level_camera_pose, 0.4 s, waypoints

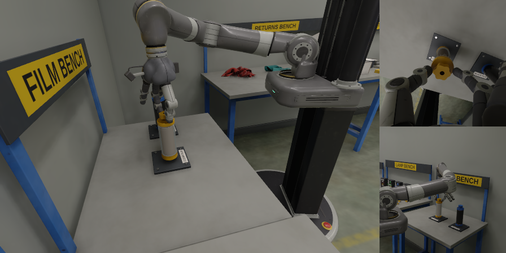R -97 264 605, 1 100 -1, -52 1 86, 45, tips 0 -36 176, 30 123 158, 0 33 178, -30 123 159. Base. Camera 462, -2 47 88, 100 5 0
R476566401501600499448501586045t500500500i500500500m500500500r500500500 B500500500

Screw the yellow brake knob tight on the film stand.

R475566401501600499402501521046i500501499m500499500r500502499
